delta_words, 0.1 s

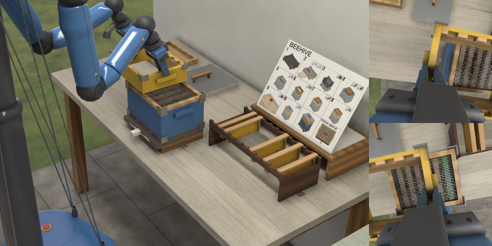R -72 1075 2033, 29 94 18, 54 0 -84, 16. L -206 1078 2241, 29 94 19, 54 0 -84, 16. Base. Camera 1381, 0 54 84, 100 -1 0

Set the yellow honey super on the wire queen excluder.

R right 33 up 1 near 35 ccw 1 close 15 L right 32 up 2 near 37 ccw 1 close 15 B500500500
